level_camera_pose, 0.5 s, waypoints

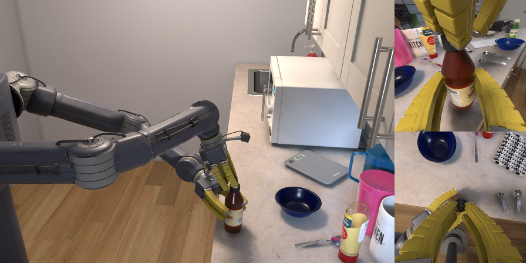R 103 666 990, 38 93 -3, -7 -1 -100, 12. L 121 763 983, 61 21 -76, -78 0 -63, 56. Camera 1750, 0 44 90, 100 0 0
R526667498538593497493499400012 L530691496561521424422500437056

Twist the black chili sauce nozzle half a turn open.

R526667496535593511532500405000 L530691496561521424422500437051
